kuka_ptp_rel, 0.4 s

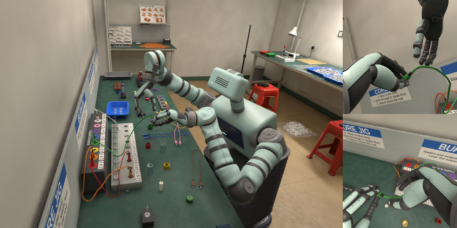R joints 139 49 -69 68 137 -108 132, 626 -14 352, -11 66 -75, 82 -36 -44, 30, tips 13 18 104, 20 60 105, 5 61 105. L joints 92 42 -29 122 41 -101 106, 624 42 324, 76 -40 -51, -61 -17 -78, 6, tips 13 -30 105, 20 -49 106, 5 -49 105. Torso joints 71. Base. Camera 980 717 747, -48 -76 -45, -86 51 5

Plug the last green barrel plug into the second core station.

R: PTP_REL {A1 1.19, A2 -0.51, A3 -1.01, A4 -0.08, A5 1.43, A6 -0.22, A7 4.50}
R: GRIP(29.9)
L: PTP_REL {A1 -0.17, A2 -0.78, A3 -0.03, A4 1.36, A5 0.32, A6 -2.21, A7 0.97}
L: GRIP(0.0)
